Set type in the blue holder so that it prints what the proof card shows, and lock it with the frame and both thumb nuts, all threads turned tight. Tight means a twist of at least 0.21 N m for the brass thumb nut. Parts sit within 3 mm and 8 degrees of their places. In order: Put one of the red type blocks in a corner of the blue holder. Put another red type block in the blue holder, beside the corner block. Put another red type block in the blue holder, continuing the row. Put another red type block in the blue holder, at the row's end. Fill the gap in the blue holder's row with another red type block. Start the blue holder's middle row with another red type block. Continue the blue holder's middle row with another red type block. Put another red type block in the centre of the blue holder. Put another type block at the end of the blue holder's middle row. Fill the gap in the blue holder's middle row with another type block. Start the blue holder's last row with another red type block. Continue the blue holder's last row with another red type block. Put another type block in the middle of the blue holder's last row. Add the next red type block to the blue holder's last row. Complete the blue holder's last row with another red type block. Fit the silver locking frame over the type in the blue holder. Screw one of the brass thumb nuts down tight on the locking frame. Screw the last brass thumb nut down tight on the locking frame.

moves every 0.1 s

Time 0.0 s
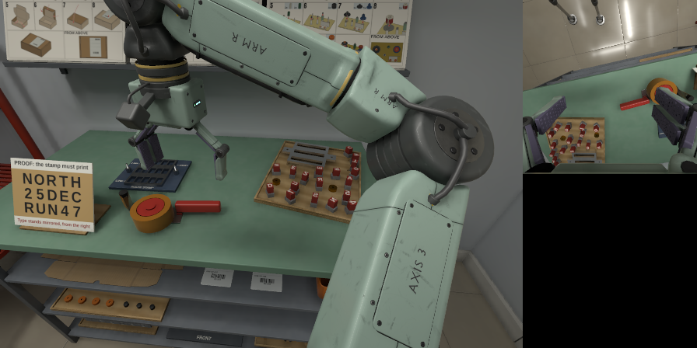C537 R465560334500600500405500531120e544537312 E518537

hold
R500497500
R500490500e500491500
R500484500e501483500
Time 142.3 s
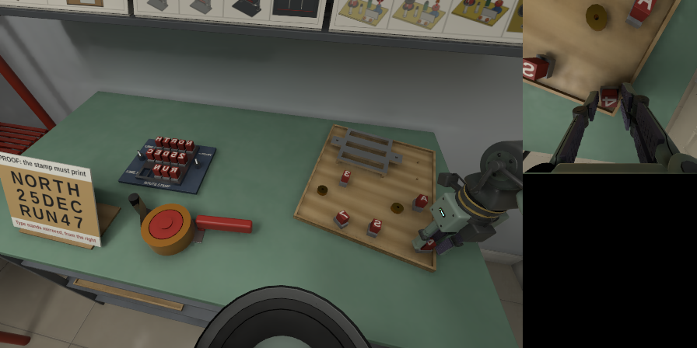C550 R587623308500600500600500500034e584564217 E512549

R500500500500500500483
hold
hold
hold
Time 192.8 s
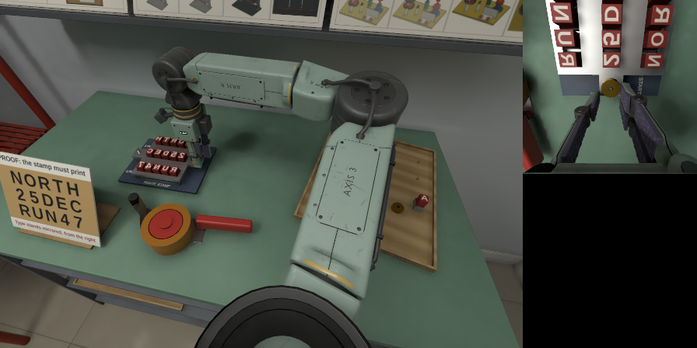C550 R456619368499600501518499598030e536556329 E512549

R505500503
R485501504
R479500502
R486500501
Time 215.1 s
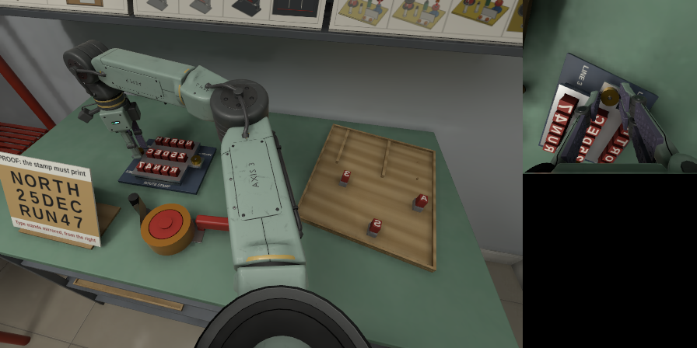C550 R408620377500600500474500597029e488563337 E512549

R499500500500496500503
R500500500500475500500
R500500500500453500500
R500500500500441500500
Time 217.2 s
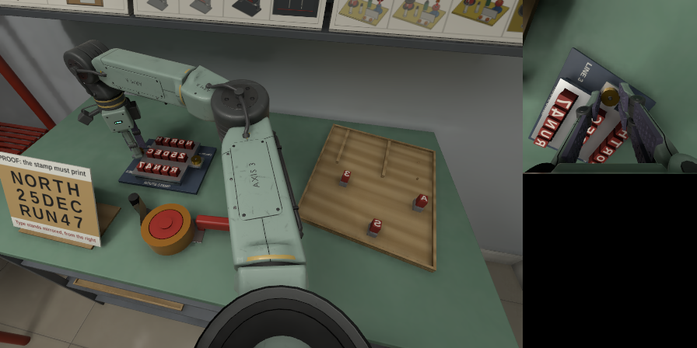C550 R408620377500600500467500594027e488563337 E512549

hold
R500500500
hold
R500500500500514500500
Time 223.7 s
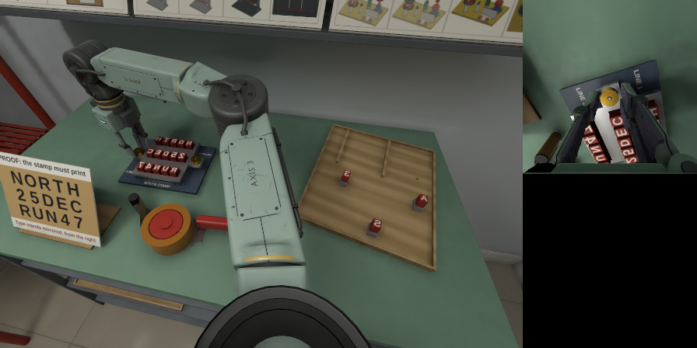C550 R407620378500600500538500593032e488562337 E512549

R500500500500444500500
R500500500500463500500
R500500500500487500500
hold
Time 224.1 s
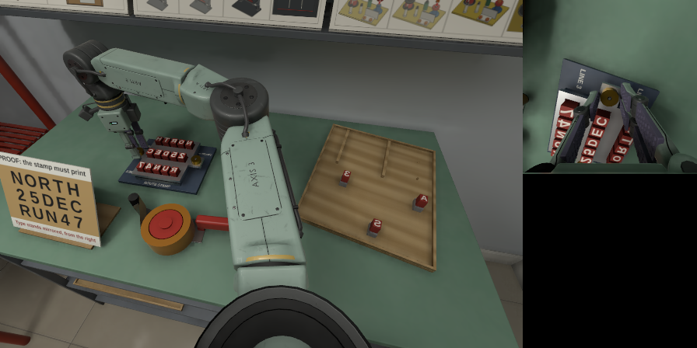C550 R407620377500600500485500599032e488563337 E512549

hold
R500500500500500500484
hold
hold
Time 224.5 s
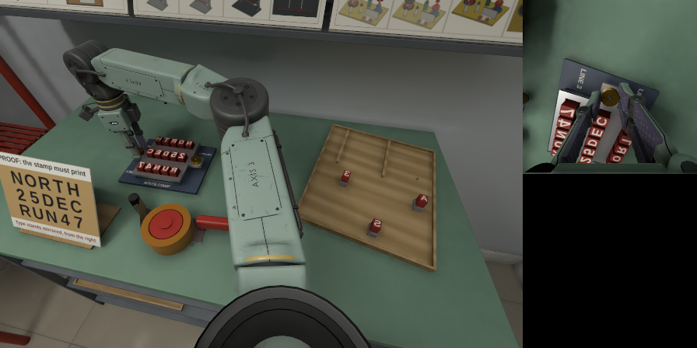C550 R407620377500600500485500599027e488563337 E512549

hold
hold
hold
R500500500500502500500
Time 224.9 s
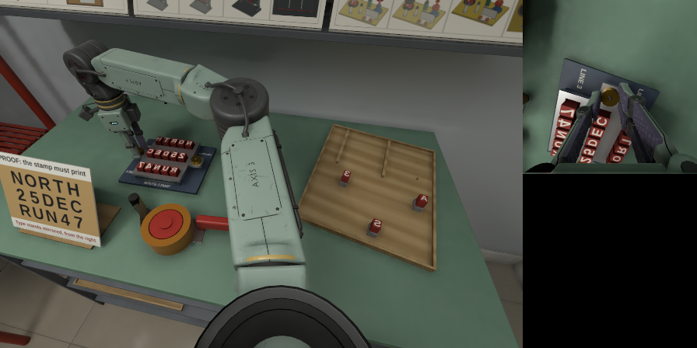C550 R407620377500600500485500599026e488563337 E512549

R500500500500508500500
R500500500500514500500
R500500500500499500500
hold
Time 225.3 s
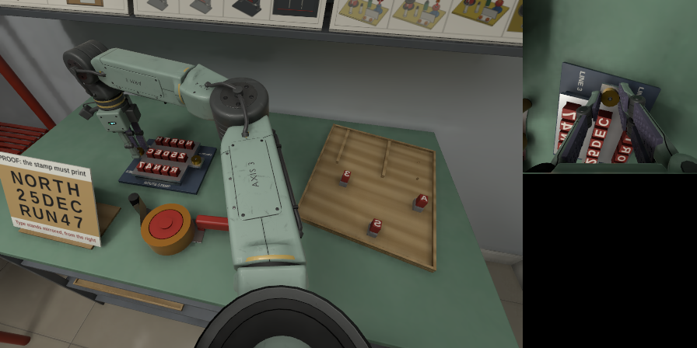C550 R407620377500600500489500599026e488563337 E512549

hold
hold
hold
R500500500500505500500
R500500500500511500500
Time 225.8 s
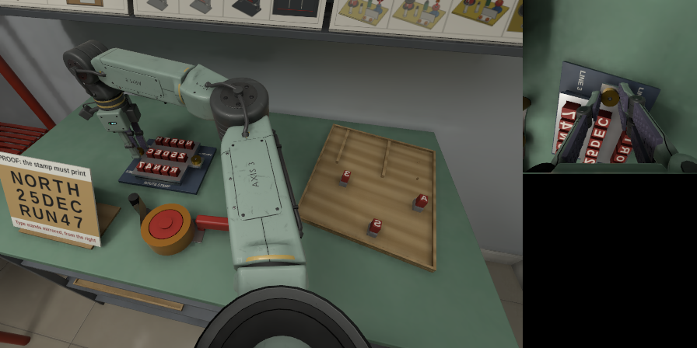C550 R407620377500600500492500600026e488563337 E512549

R500500500500515499500
R500500500500515499500
R500500500500512500500
R500500500500508500500
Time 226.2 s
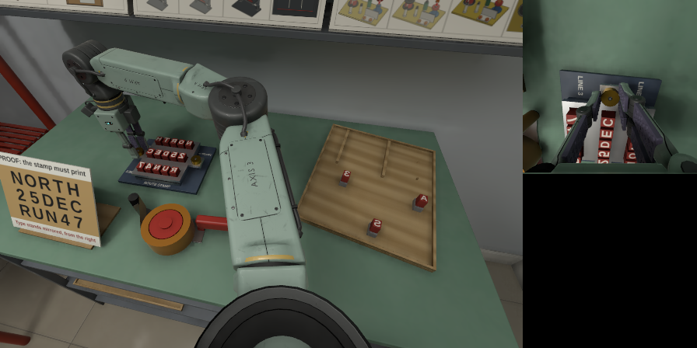C550 R407620377500600500510500599026e488562337 E512549

R500500501500506500500
R500500501500505500500
R500500501500505500500
R500500501501506500500
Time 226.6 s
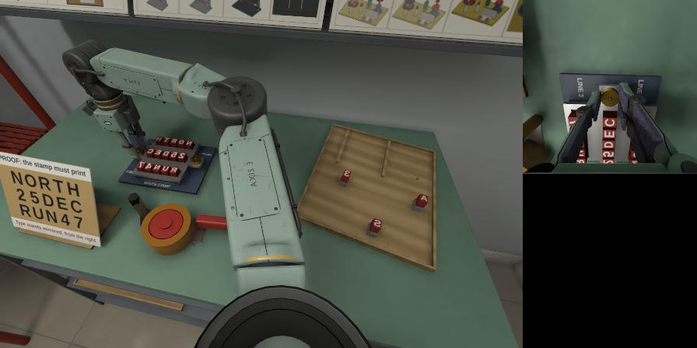C550 R407620377501600499517500599026e488562337 E512549

R500500500501509500500
R500500501500513500500
R500499500500515500500
R500499500500514500500
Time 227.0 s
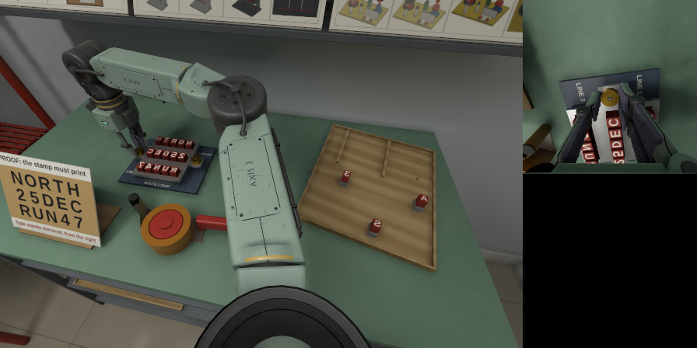C550 R407620377501600500532500595026e488562337 E512549

R500500500500511501500
R500500500500508500500
R500500500500506500500
R500500500500506500500
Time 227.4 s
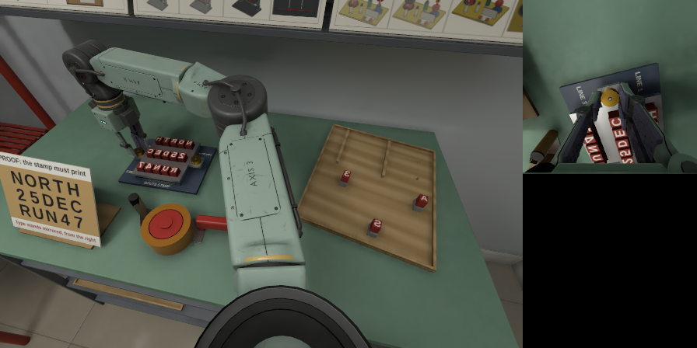C550 R407620377500600500543500590026e488561337 E512549

R500500500500506500500
R500500500500500500500
hold
R500500500500498500500
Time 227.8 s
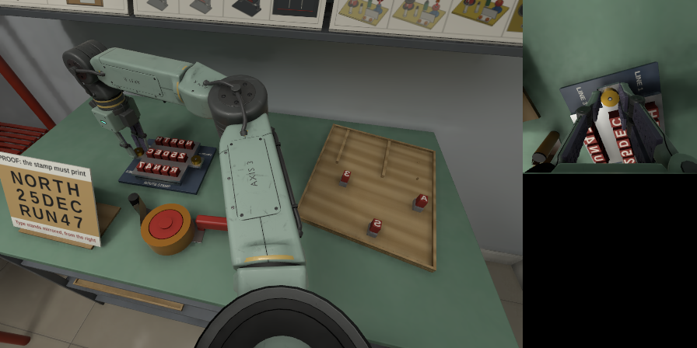C550 R407620377500600500544500590026e488561337 E512549

hold
hold
R500500500500499500510
R500500500500499500506
hold
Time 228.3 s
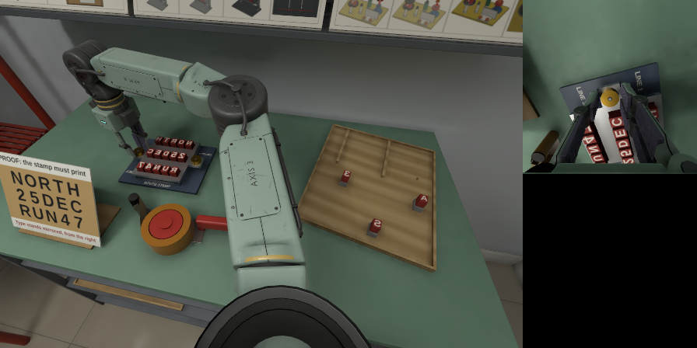C550 R407620377500600500544500590032e488561337 E512549

hold
R500499500
R500491500
R500479499
R503466494
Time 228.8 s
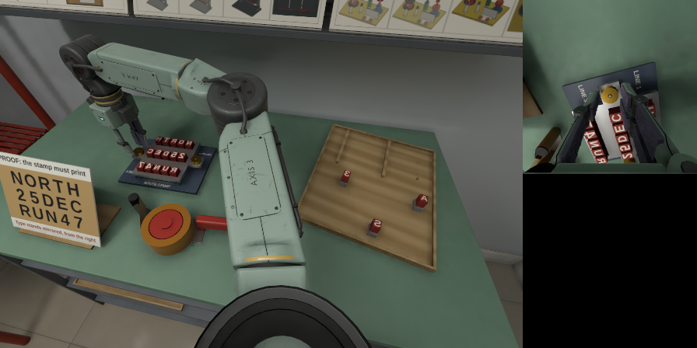C550 R407616377500600500544500590032e488560336 E512549

R507456487
R512453480
R515456475
R514464476
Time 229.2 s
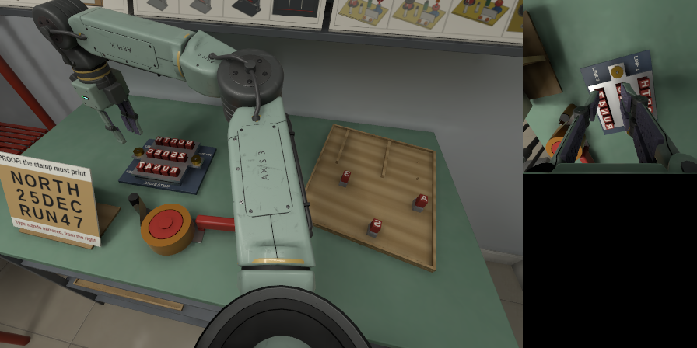C550 R412597370500600500544500590032e494549335 E512549

R511473481
R506486489
R502496496
hold
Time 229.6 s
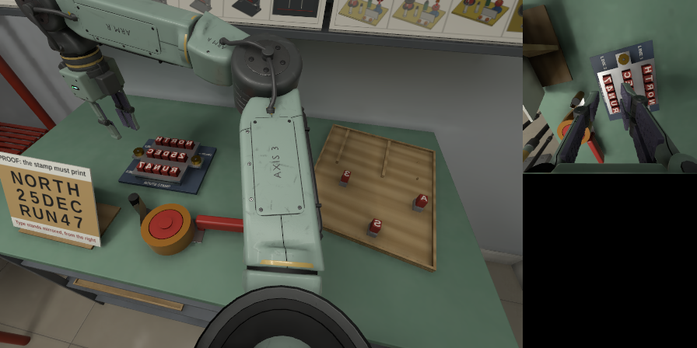C550 R415590364500600500544500590032e498545333 E512549

hold
hold
hold
hold
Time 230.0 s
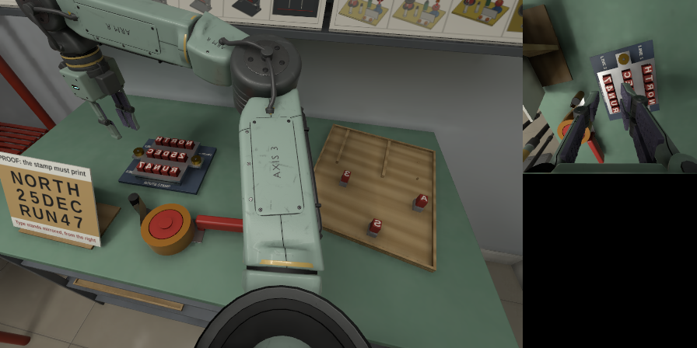C550 R415590364500600500544500590032e498545333 E512549

hold
hold
hold
hold
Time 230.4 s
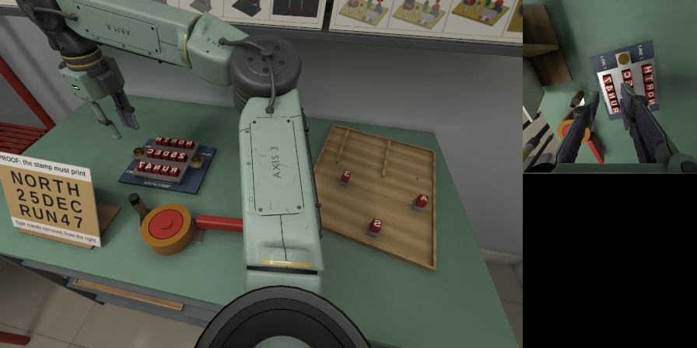C550 R415590364500600500544500590032e498545333 E512549

done
